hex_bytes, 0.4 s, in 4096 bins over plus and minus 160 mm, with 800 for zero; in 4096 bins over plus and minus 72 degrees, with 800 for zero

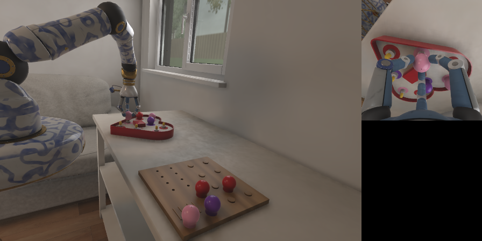R -253 270 1007, -1 100 0, 61 0 79, 34, tips 0 -26 146, 21 12 146, -21 12 146. Camera 352, 2 27 96, 100 -8 0

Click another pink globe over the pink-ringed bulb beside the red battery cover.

8038098CA800800800DD4800800800800800800800800800
